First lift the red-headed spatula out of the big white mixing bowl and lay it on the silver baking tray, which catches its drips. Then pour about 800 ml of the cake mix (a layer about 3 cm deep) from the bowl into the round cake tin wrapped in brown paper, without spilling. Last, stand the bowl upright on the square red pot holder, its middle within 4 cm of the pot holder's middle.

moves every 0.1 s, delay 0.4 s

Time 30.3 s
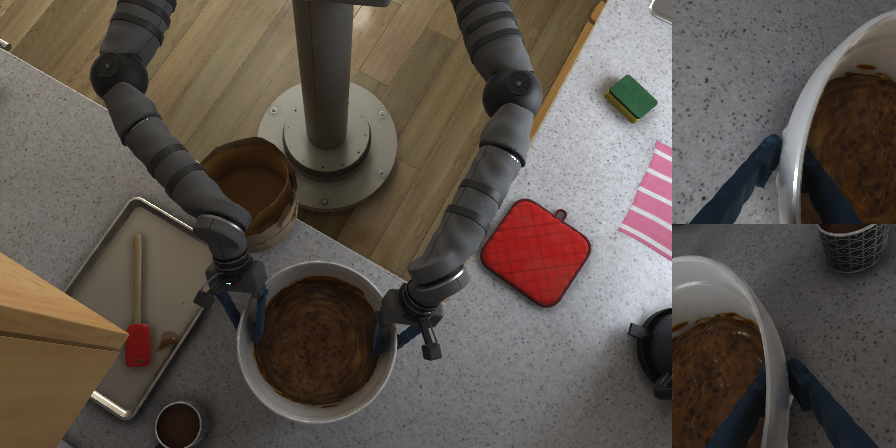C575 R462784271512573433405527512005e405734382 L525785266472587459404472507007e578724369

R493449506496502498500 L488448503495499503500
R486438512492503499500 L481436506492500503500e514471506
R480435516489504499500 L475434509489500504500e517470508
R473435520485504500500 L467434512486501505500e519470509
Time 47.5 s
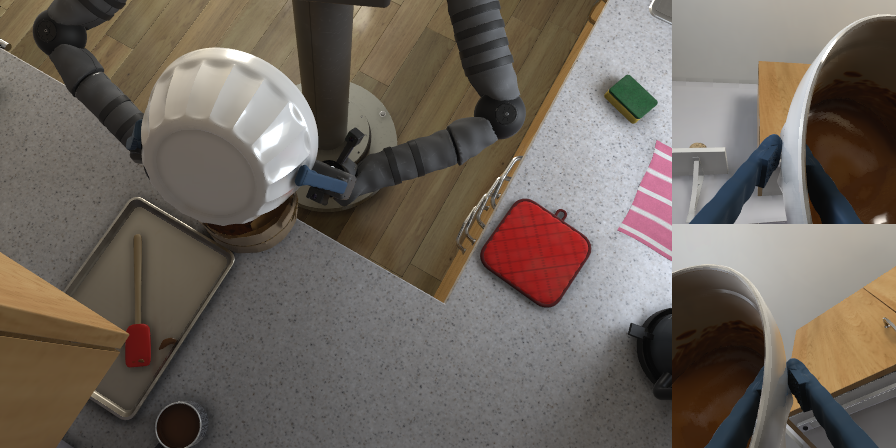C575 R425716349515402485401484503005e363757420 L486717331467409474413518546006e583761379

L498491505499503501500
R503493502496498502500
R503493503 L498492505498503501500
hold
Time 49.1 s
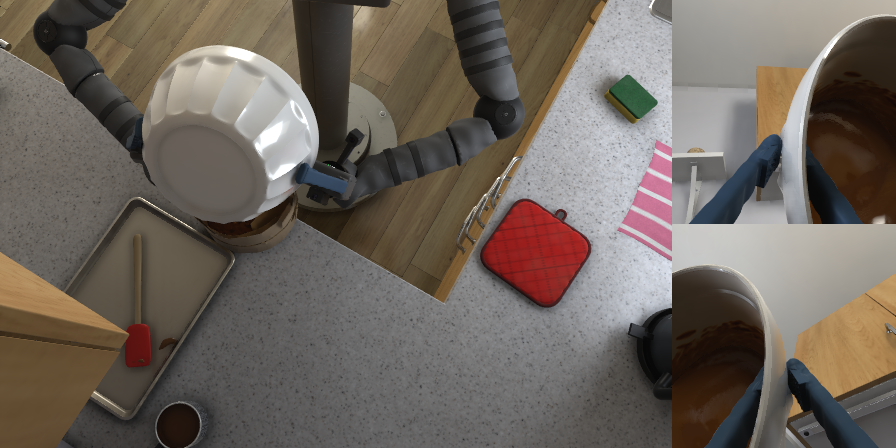C575 R426716350516402487402483504005e363757420 L486717332468408476413518546006e583761379

hold
hold
hold
hold
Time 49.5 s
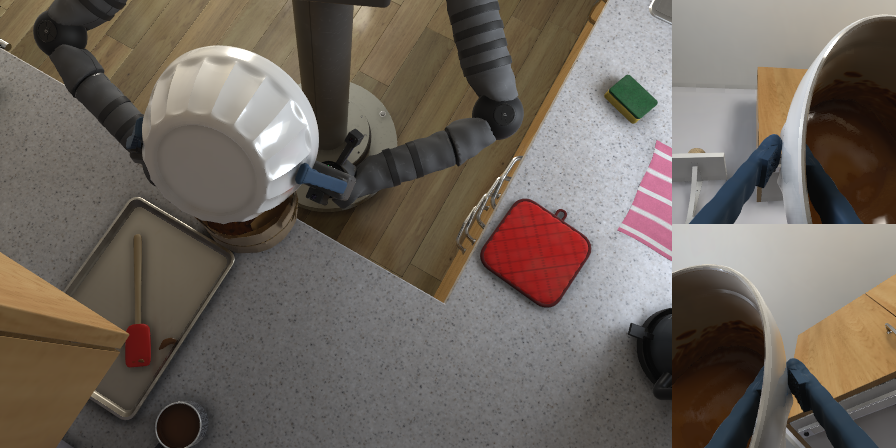C575 R426716350516402487402483504005e363757420 L486717332468408477413518546006e582762379

hold
hold
hold
hold
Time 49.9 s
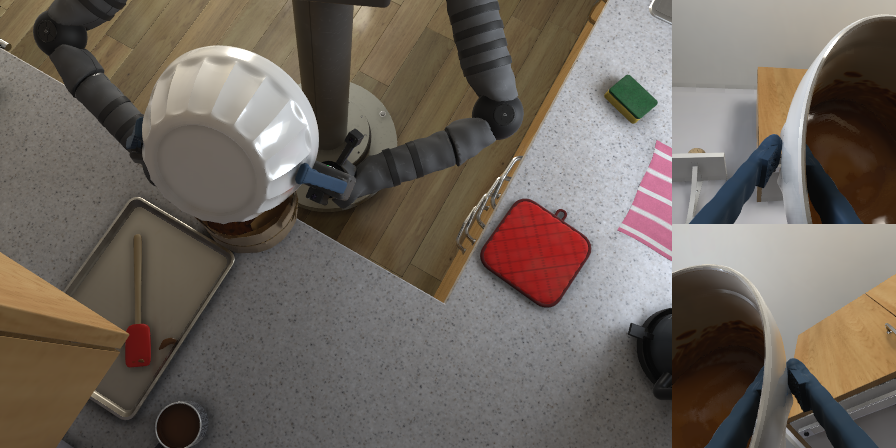C575 R426716350516402487402483504005e363757420 L486717332468408477413518546006e582762379

hold
hold
hold
hold
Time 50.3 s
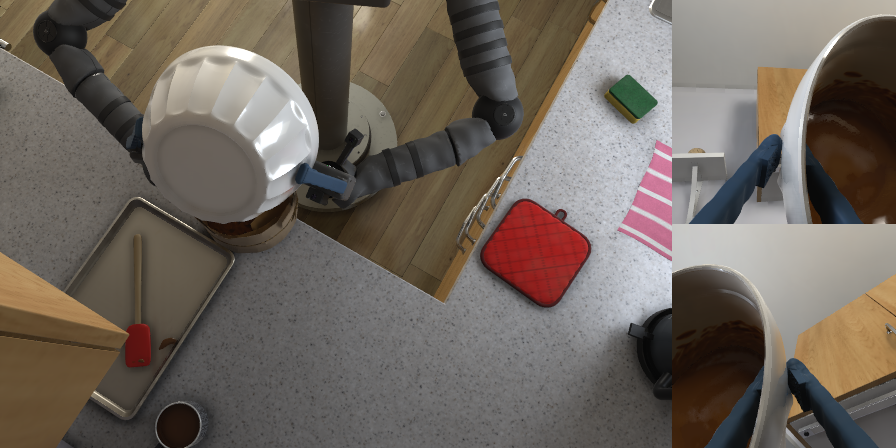C575 R426716350516402487402483504005e363757420 L486717332468408477413518546006e582762379

hold
hold
hold
hold
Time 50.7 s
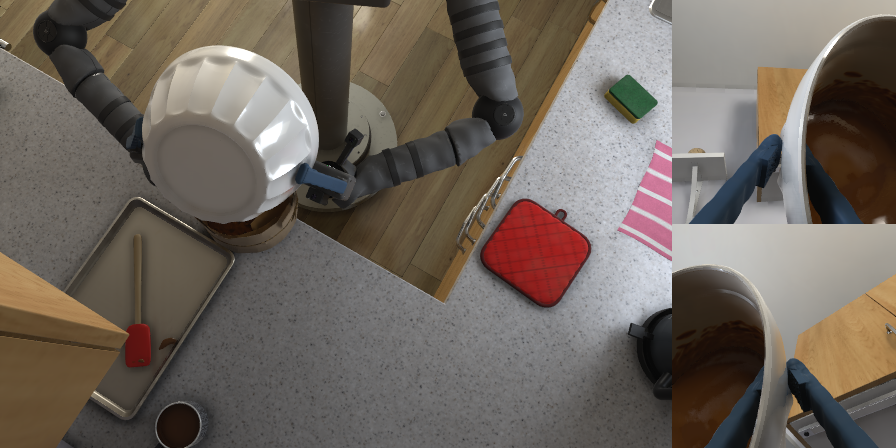C575 R426716350516402487402483504005e363757420 L486717332468408477413518546006e582762379

hold
hold
hold
hold
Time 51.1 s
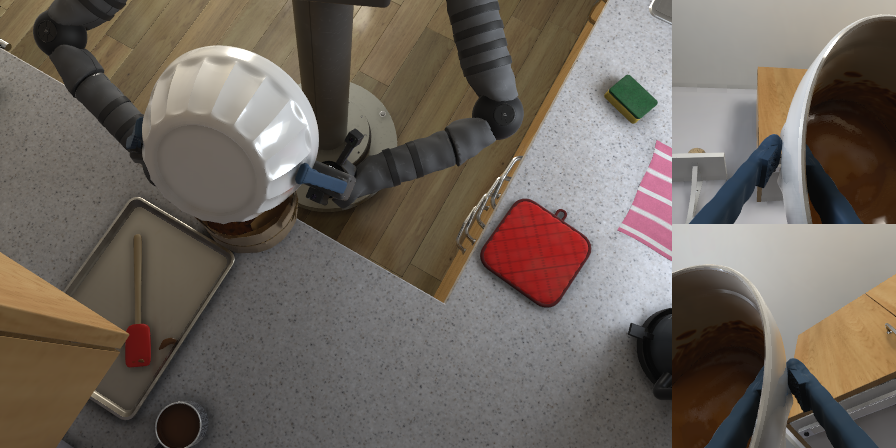C575 R426716350516402487402483504005e363757420 L486717332468408476413518546006e582762379

hold
hold
hold
hold
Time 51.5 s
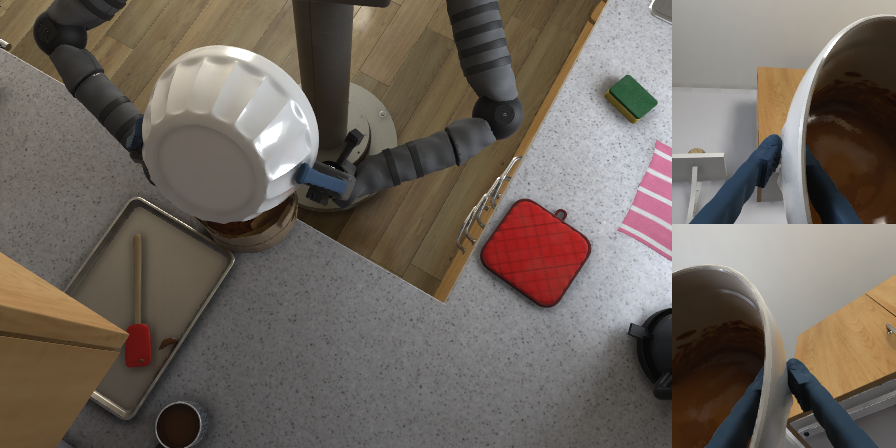C575 R426716350516402487402483504005e363757420 L486717332468408477413518546006e582762379

hold
hold
hold
L498491504
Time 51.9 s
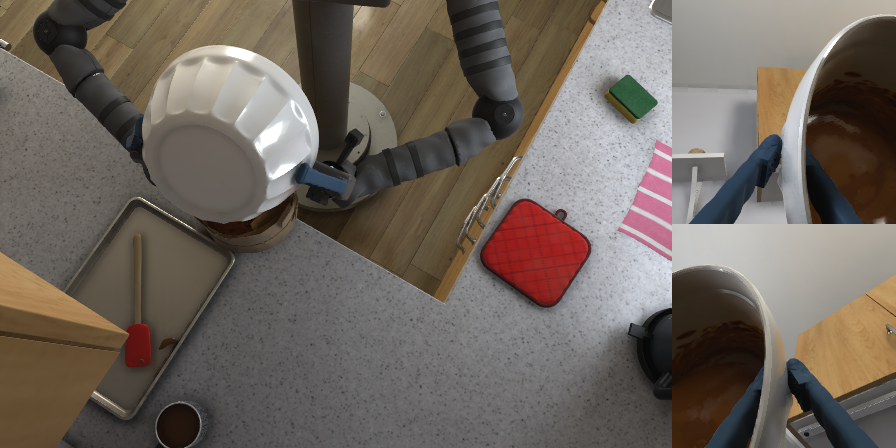C575 R426716350516402487402483504005e363757420 L486717332468408477413518546006e582762379

hold
hold
R503494502
L498492504499503501500
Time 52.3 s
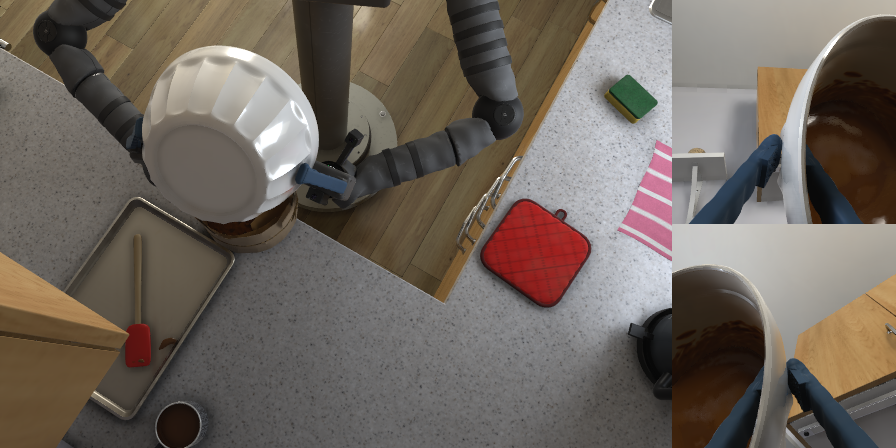C575 R426716350516402487402483504005e363757420 L486717332468408477413518546006e582762379

hold
R503493503496498502500
hold
hold
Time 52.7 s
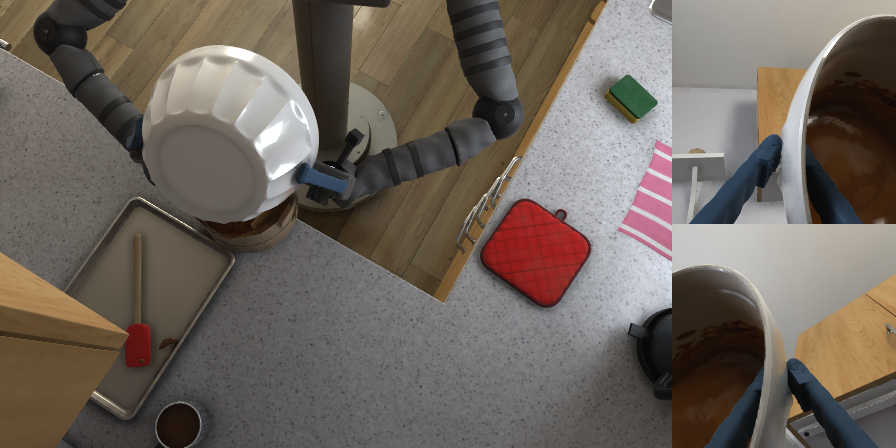C575 R426716350516402487402483504005e363757420 L486717332468408476413518546006e583762379

hold
L498492504499503501500
R503493503
R504493503496499502500 L498491505498503501500
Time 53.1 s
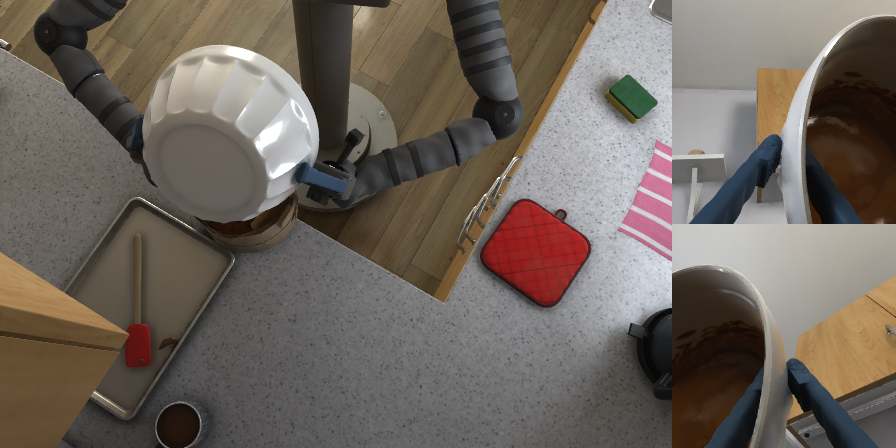C575 R426716350516402488402483504005e363757420 L486717332468408477413519546006e583762379

hold
hold
R503494502
R503494503
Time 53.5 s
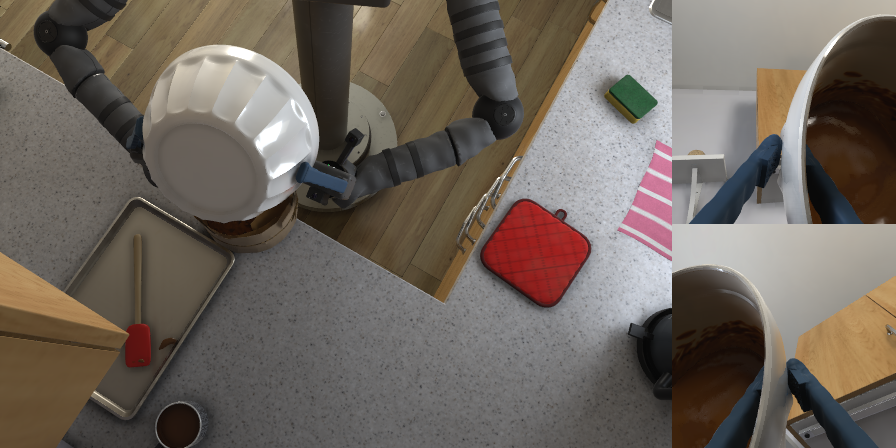C575 R426716350516402488402483504005e363757420 L486717332468408477413519546006e583762379

L497492505
R503493503496498502500
Re502496495
L498492504498504501500
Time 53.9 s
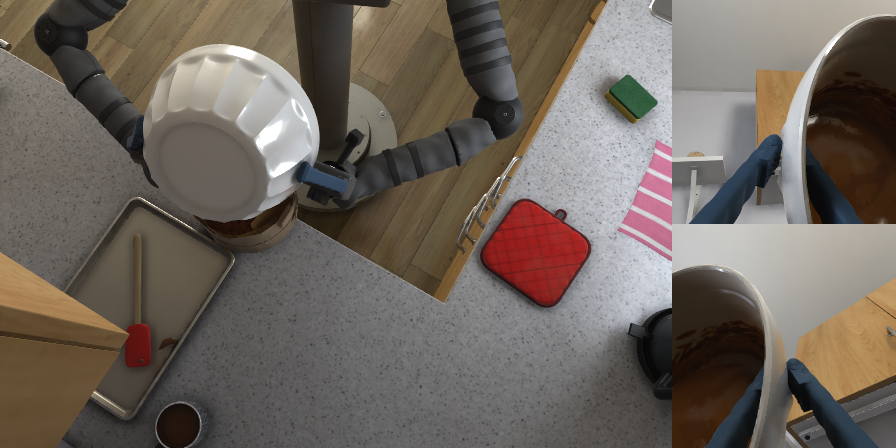C575 R426716351516402489402483504005e363757420 L486717332468408478413519545006e583762379

hold
L498492504
R503494502
R503494503 L498492504499503502500
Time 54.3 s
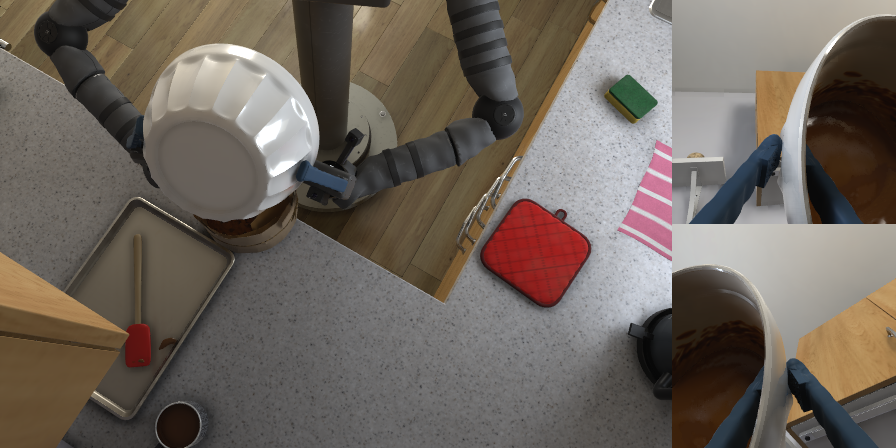C575 R426716351517402490402483504005e363757420 L486717333469408478413519545006e582762379

R503494503497499502500
L498492504
hold
R503493502496498502500 L498491505
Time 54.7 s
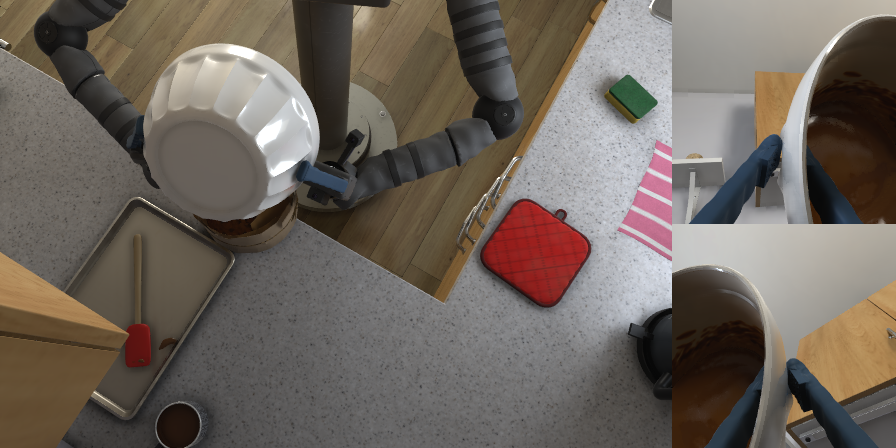C575 R426716351517402490402483504005e363757419 L486717333468407479413520545006e582762379

hold
R503494502 L498492504498503501500
R503494503
L498492504
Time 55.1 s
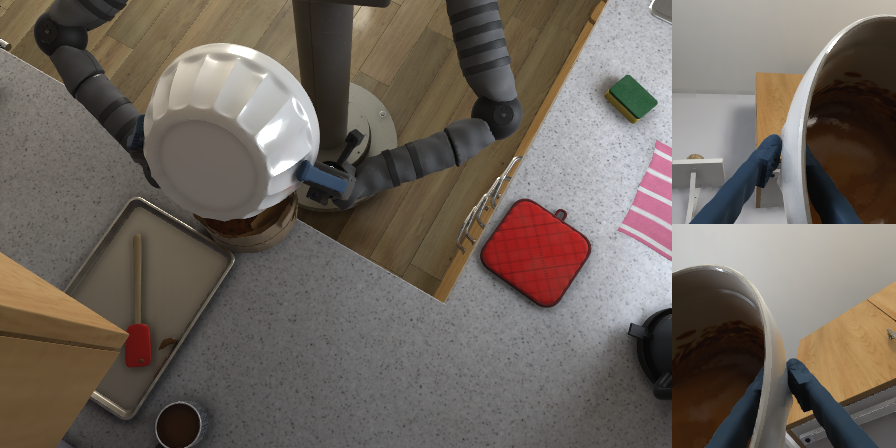C575 R426716351517402490402483504005e363757420 L486717333469407479413519545006e582762379

hold
hold
R503493502496499502500
hold
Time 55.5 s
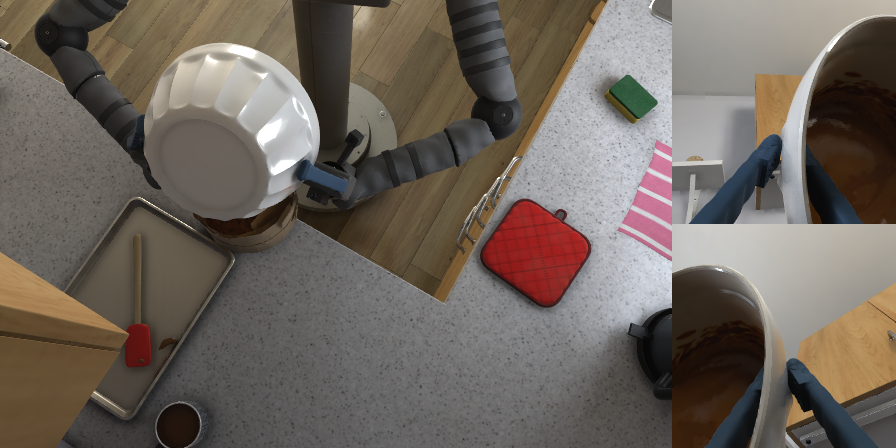C575 R426716352517402491402482505005e364757419 L486717333469407480413519545006e582762379

L497492504
R503494503 L497492505499503501500
hold
hold
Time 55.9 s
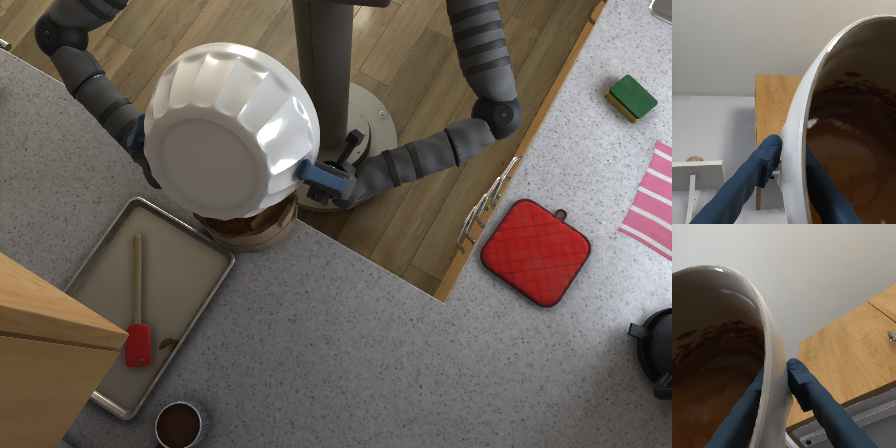C575 R426716352517402491402482504005e364757419 L486717333469407480413519545006e582762379

hold
L498492504499503501500
R503493503496499502500
hold
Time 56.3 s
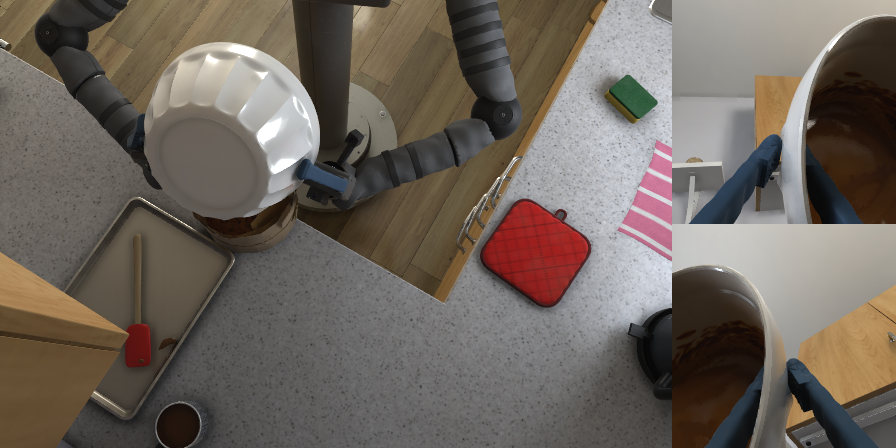C575 R426716352517402492402482505005e364757419 L486717334469407481413519545006e582762379

L497492504499503501500
L497492504499503501500
hold
R503494502
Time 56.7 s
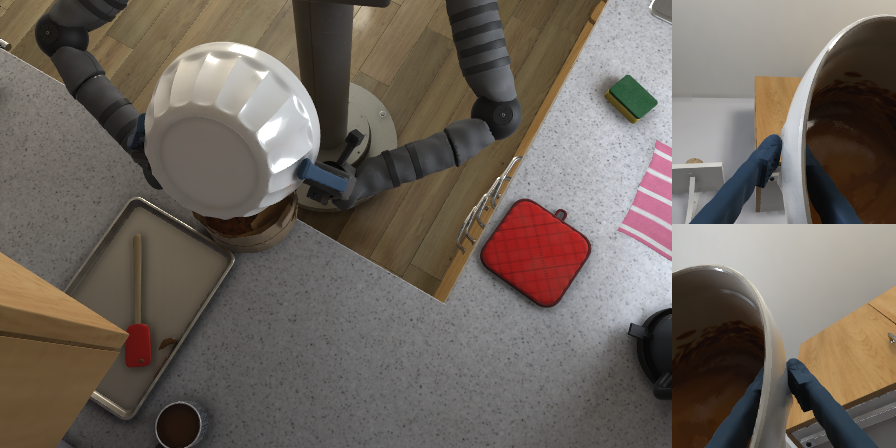C575 R426716352517402492402482505005e364757419 L486717334469407481413519545006e582762379

L498492504
R503494503496499502500
L498492504498503501500
hold
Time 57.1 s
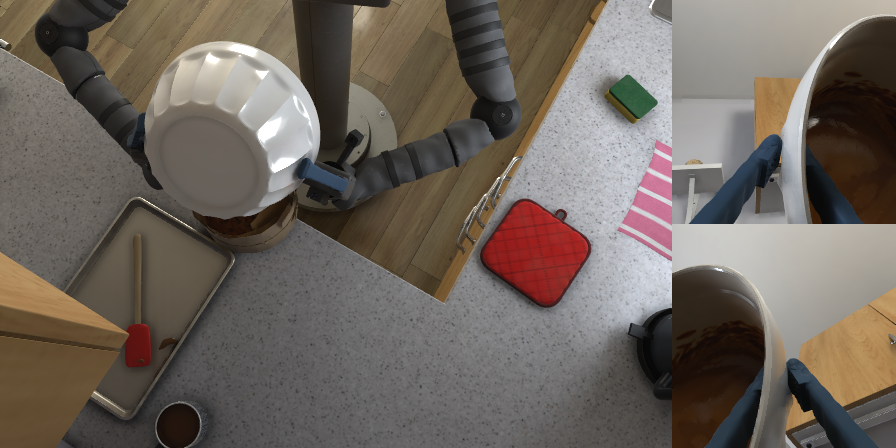C575 R426716352518402493402482505005e364757419 L486717334470406482413519545006e582762379

L497492504
L498492504
R503493502
R503494502
